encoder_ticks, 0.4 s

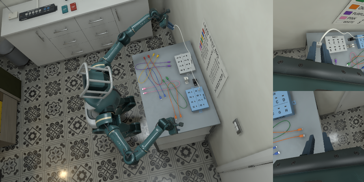R joints 116 67 -99 100 -91 81 34, 521 -358 169, 43 0 -90, -1 -100 -1, 25. L joints 107 38 -82 26 -74 75 -28, 697 427 255, 63 -29 -72, -32 -94 11, 15. Torso joints 253. Base. Camera 402 -697 1699, -6 41 -91, 97 -20 -16
3367,2808,919,3188,1009,2970,2435,25,3265,2479,1113,2339,1200,2896,1725,15,253,0,0,2048

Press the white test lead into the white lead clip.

3367,2808,919,3188,1010,2970,2435,25,3181,2553,1144,2437,1217,2757,1661,0,253,0,0,2048
